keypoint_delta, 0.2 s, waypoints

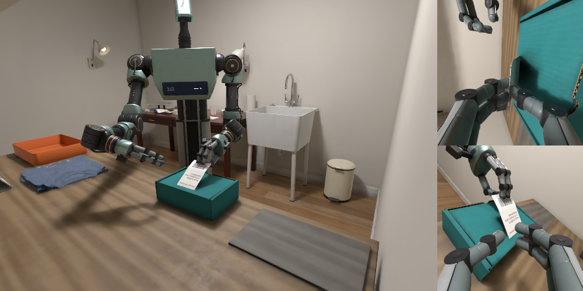R -210 281 750, 93 36 -9, 11 -49 -86, 14, tips 0 -16 145, 12 15 147, -12 15 147. L -63 300 779, -52 32 -79, 18 95 26, 0, tips 0 6 145, 12 -7 146, -12 -6 146. Base. Camera 1230, -1 29 96, 100 2 0

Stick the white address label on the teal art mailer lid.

R523510485500502507502498499t500500500i500500500m500500500 L498496496507530512505532507t500489494i500508496m500509496 B500500500
